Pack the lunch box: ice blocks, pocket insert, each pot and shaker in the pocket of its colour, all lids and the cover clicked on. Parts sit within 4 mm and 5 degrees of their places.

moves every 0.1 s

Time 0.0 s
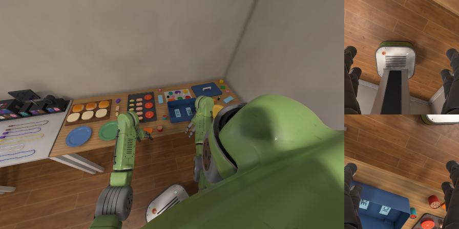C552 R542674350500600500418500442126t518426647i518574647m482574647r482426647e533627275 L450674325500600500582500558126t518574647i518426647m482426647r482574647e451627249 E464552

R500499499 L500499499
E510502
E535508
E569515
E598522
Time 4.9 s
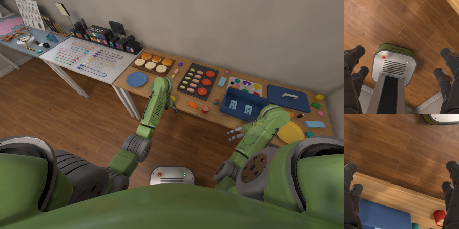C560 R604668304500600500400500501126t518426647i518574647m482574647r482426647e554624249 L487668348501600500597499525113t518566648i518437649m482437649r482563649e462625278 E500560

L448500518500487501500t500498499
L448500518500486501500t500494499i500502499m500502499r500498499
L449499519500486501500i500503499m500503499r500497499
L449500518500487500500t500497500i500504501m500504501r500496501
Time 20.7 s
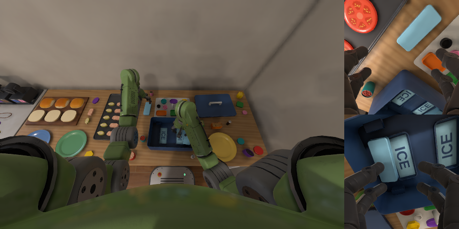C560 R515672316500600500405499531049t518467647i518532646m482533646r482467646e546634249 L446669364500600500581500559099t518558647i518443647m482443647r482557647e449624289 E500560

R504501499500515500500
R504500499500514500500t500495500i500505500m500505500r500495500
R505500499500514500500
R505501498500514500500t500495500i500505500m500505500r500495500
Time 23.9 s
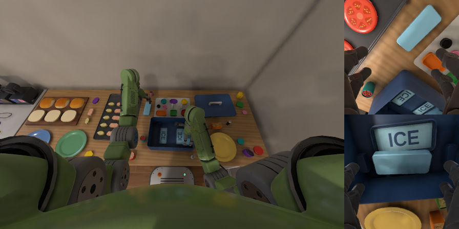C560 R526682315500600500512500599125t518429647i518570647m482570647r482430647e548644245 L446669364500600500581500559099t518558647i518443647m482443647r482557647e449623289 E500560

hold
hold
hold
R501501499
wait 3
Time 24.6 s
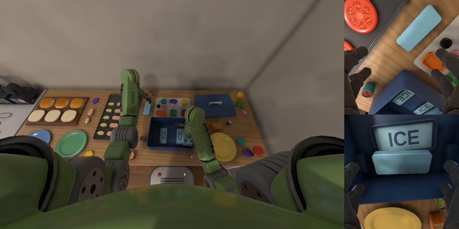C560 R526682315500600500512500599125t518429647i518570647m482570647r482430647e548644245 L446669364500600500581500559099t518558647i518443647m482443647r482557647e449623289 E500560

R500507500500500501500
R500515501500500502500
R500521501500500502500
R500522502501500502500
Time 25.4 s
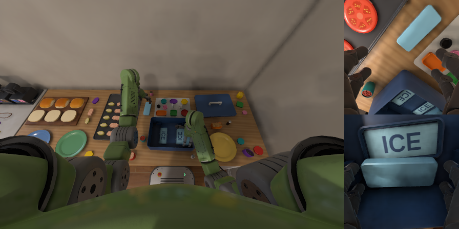C560 R526693316496600500512500599125t518429647i518570647m482570647r482430647e549646243 L446669364500600500581500559099t518558647i518443647m482443647r482557647e449623288 E500560

R501501500
R501501501500500501500
R501502502500500503500
R501503502501500504500
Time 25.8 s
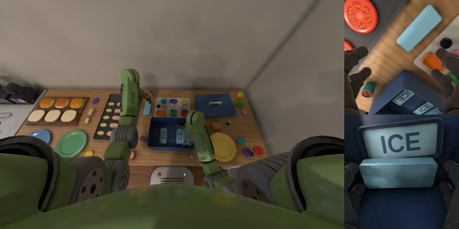C560 R526694316495600500512500599125t518429647i518570647m482570647r482430647e549646243 L446669364500600500581500559099t518558647i518443647m482443647r482557647e449623289 E500560

R501504501501500506500
R500505500501500507500
R500504500501500505500
hold
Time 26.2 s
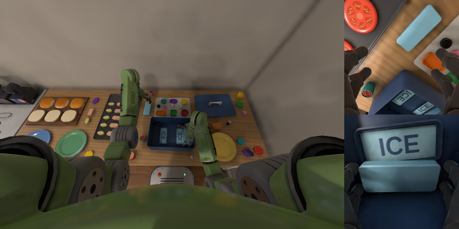C560 R526696317487599501512500599125t518429647i518570647m482570647r482429647e549647241 L446669364500600500581500559099t518558647i518443647m482443647r482557647e449623289 E500560

hold
Rt500504500i500498500m500498500r500503500
Rt500506500i500492500m500492500r500508500
Ri500491500m500496500r500505500
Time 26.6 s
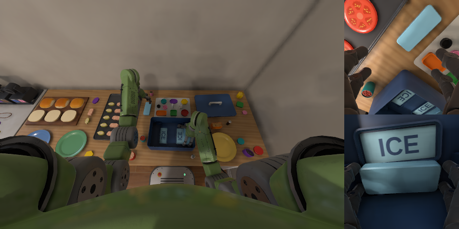C560 R526696317486599502512500599118t518433647i518567647m482567647r482433647e549647241 L446669364500600500581500559099t518558647i518443647m482443647r482557647e449623289 E500560

Rt500503500i500496500m500499500r500499500
Rt500504501i500494502m500492502r500509502
Rt500515503i500477503m500474503r500528503
Rt500527503i500459501m500458501r500544501
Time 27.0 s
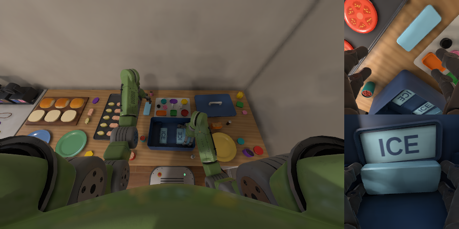C560 R526696317486599502512500599113t518435647i518564647m482565647r482434647e549647241 L446669364500600500581500559099t518558647i518443647m482443647r482557647e449623288 E500560

Rt500529503i500455500m500454500r500547500
Rt500528502m500454500
hold
hold
R497495499500499497500r500547500
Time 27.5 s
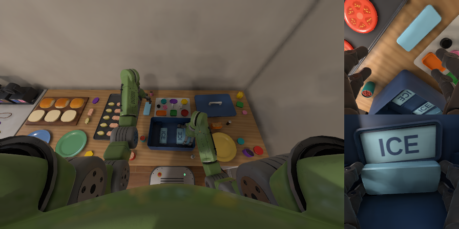C560 R526696317486599502512500599110t519437648i518563647m482564647r482435647e549647241 L446669364500600500581500559099t518558647i518443647m482443647r482557647e449623289 E500560

R493491500500498494500
R486491501500498493500
R481494501500498493500
R478497501500498494500
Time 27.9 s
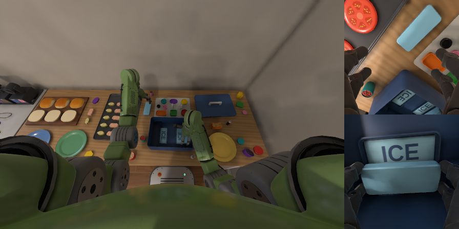C560 R521693318495600501510499600110t519437648i518563647m482564647r482435647e548646245 L446669364500600500581500559099t518558647i518443647m482443647r482557647e449623288 E500560

R477499501500498495500
R481500500500498496500
R486499499
R493499499500500499500
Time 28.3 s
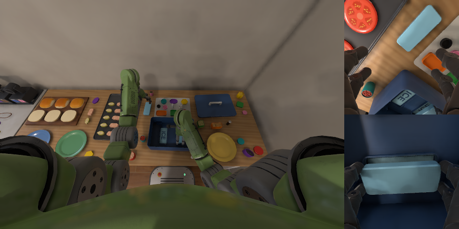C560 R514693318502600501507499600110t519437648i518563647m482564647r482435647e546646249 L446669364500600500581500559099t518558647i518443647m482443647r482557647e449623288 E500560

hold
hold
hold
hold
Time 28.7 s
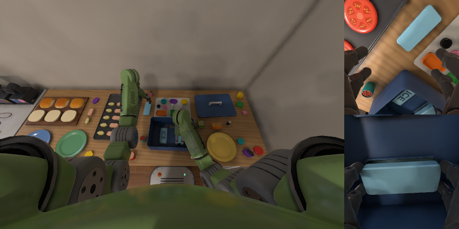C560 R513693318502600501507499600110t519437648i518563647m482564647r482435647e546646250 L446669364500600500581500559099t518558647i518443647m482443647r482557647e449623288 E500560

R501503499500499502500
R501507499500499504500
R501508499
R500506499t499520502i501467502m501465502r501536502
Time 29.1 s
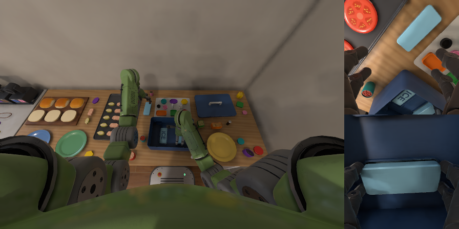C560 R513696318498600501506500600110t519437648i518563647m482564647r482435647e546646249 L446669364500600500581500559099t518558647i518443647m482443647r482557647e449623288 E500560

R500504499t500507501i500489502m500488502r500512502
Rt500499500i500501500m500501500r500499500
Rt500499500i500501500m500501500r500499500
Rt500499500i500501500m500501500r500499500
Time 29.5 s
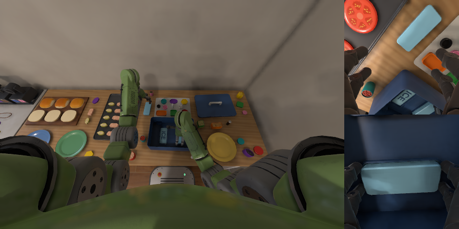C560 R513697318499600501507499600115t519434647i518565647m482567647r482433646e547647248 L446669364500600500581500559099t518558647i518443647m482443647r482557647e449623288 E500560

Rt500498500i500502500m500502500r500498500
Rt500495500i500505500m500504500r500496500
Ri500505500m500504500r500496500
Rr500498500
hold
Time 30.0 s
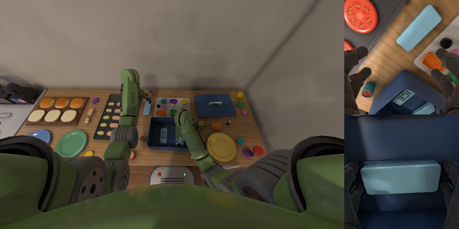C560 R513697318498600501507499600126t519429647i518571647m482572647r482428646e547647248 L446669364500600500581500559099t518558647i518443647m482443647r482557647e449623288 E500560

Rt499500499
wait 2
R500489499
R500477500
R501461500
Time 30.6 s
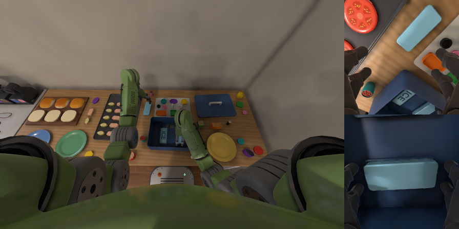C560 R513693318498600501507499600126t518429646i518571647m482572647r482428646e546646249 L446669364500600500581500559099t518558647i518443647m482443647r482557647e449623288 E500560

R503453500t500501500i500499499m500498500r500502500
R513456504t500504501i500496501m500494502r500506502
R526466508t500503500i500499499m500498500r500503500
R541481512t500503501i500496501m500496501r500504501
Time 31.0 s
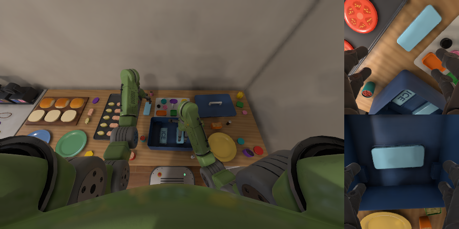C560 R518676320498600501506499600121t518432647i518568647m482568648r482432647e546642252 L446669364500600500581500559099t518558647i518443647m482443647r482557647e449623288 E500560

R551491514t500509502i500485503m500486503r500515503
R556497513t500503500i500497500m500498500r500503500
R556498510t500503501i500495501m500495501r500505501
R553499506500500498500t500511501i500483501m500483501r500516501
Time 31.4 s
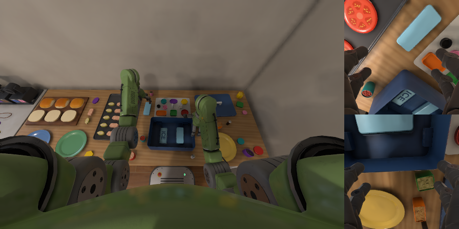C560 R540673325497600501507500600108t518437648i518561648m482562649r482439648e548639253 L446669364500600500581500559099t518558647i518443647m482443647r482557647e449623288 E500560

R549499503t500501499i500500498m500501498r500499498
R548499499t500500498i500503497m500504497r500497497
R549498497t500498498i500504498m500504498r500496498
R553498495t500512500i500484500m500484500r500516500
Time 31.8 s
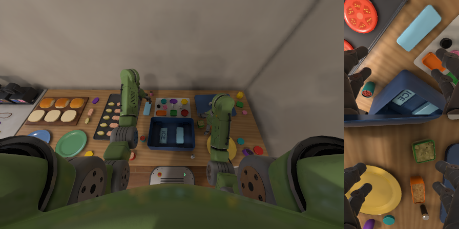C560 R560673325498600501507500600101t518441647i518558647m482559647r482442647e550638254 L446669364500600500581500559099t518558647i518443647m482443647r482557647e449623288 E500560

R555498493t500504500i500497500m500498500r500503500
R554498492t500504500i500499500m500500499r500501500
R548498492499500498500t500498500i500506499r500494499
R535499494i500503499r500497499
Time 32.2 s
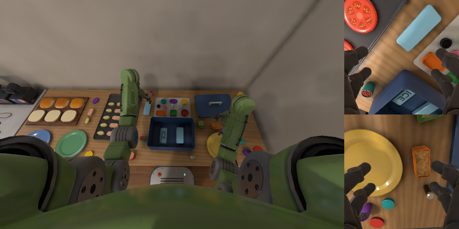C560 R581672322499600500507500600089t518447647i518552647m482554647r482448647e554636256 L446669364500600500581500559099t518558647i518443647m482443647r482557647e448623288 E500560

R522499496
R510499497
hold
hold
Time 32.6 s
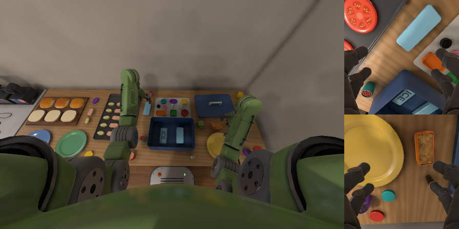C560 R587672321500600500506500600092t518446647i518554646m482554647r482446646e555636256 L446669364500600500581500559099t518558647i518443647m482443647r482557647e448623288 E500560

hold
hold
hold
B500503497
B500511488
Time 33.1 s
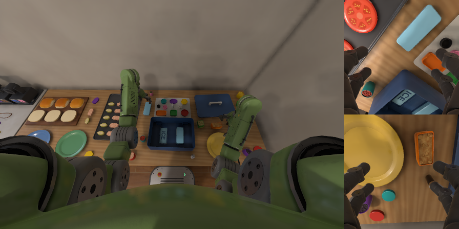C560 R587672321500600500507500600092t518446647i518554646m482554647r482446646e555636256 L446669364500600500581500559099t518558647i518443647m482443647r482557647e448623288 E500560

B500522475
B501535461
B502545450
B502554441
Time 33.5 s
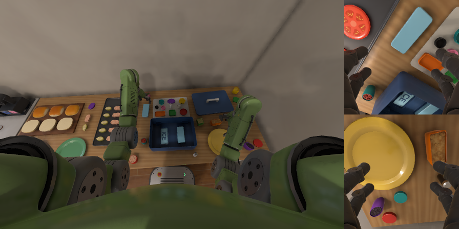C560 R586673322500600500507500600092t518446647i518554646m482554647r482446646e553636257 L445669364500600500581500559099t518558647i518443647m482443647r482557647e446624289 E500560

B503560434
B503564429
B504564428
B504562430
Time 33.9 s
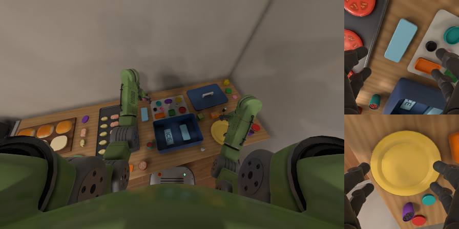C560 R587672322500600500507500600092t518446647i518554646m482554647r482446646e556636257 L446669364500600500581500559099t518558647i518443647m482443647r482557647e449623289 E500560

B504558434
B503552441
B501544450
B501534462
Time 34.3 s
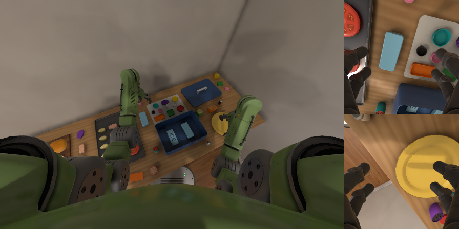C560 R588672322500600500507500600092t518446647i518554646m482554647r482446646e556636257 L447670364500600500581500559099t518558647i518443647m482443647r482557647e450623289 E500560

B500522475
B500510489
hold
hold
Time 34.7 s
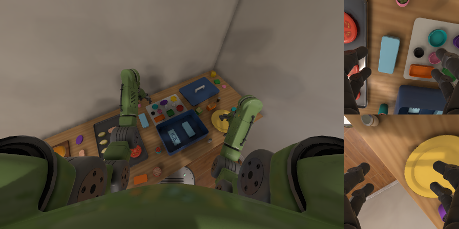C560 R588672321500600500507500600092t518446647i518554646m482554647r482446646e556636257 L447669364500600500581500559099t518558647i518443647m482443647r482557647e450623288 E500560

hold
hold
hold
L497503495500501500500t500497500i500502500m500502500r500498500
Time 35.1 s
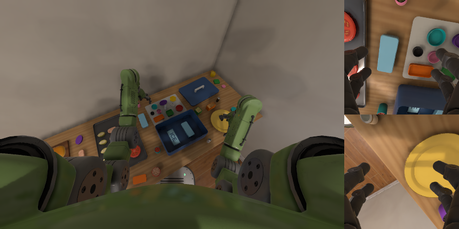C560 R587672321500600500507500600092t518446647i518554646m482554647r482446646e555636257 L446669364500600500581500559099t518558647i518443647m482443647r482557647e448623288 E500560

L498506492500503500500t500493501i500507501m500507501r500493501
L498508489500504500500t500497500i500502500m500502500r500498500
L498508489500503500500t500497500i500504500m500504500r500496500
L498509489500503500500i500503499m500503499r500497499
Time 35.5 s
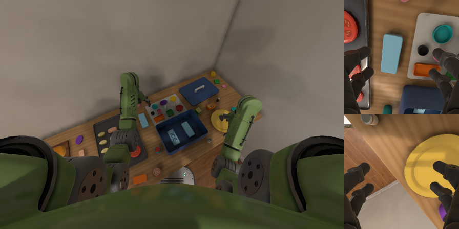C560 R587672321500600500507500600092t518446647i518554646m482554647r482446646e555636257 L445672360500600500583500555091t518553647i518447647m482447647r482553647e448626285 E500560

L498509490500503500500t500498500i500504500m500504500r500496500
L497509490500504500500t500497500i500504500m500504500r500496500
L497509490500503500500t500497500i500505500m500505500r500495500
L497509489500503500500t500497500i500505500m500505500r500495500
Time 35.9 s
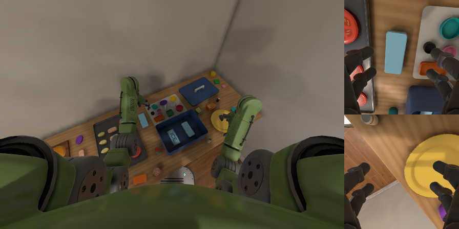C560 R587672321500600500507500600092t518446647i518554646m482554647r482446646e555636257 L444676357500600500586500551082t518550647i518452647m482452647r482548647e448628281 E500560

L497508489500503500500t500497500i500505500m500505500r500495500
L498508490500504500500t500497500i500504500m500504500r500496500
L498509490500504500500t500494500i500505500m500505500r500495500
L498509489500504500500t500497500i500504500m500504500r500496500
